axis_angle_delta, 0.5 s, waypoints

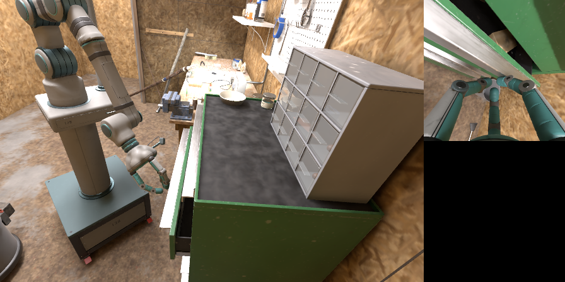R 629 106 107, 73 21 -65, 55 -74 38, 14, tips 0 -17 179, 16 7 179, -15 8 179. Camera 1098 -174 693, -55 62 -56, 70 71 10

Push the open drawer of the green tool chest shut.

position: 4.7 4.7 0.2; rotation: 0.02 -0.14 0.99 2.6; gripper: 1.9; thumb: 0.0 0.0 0.0; index: 0.6 0.0 0.2; middle: 0.0 0.0 0.0
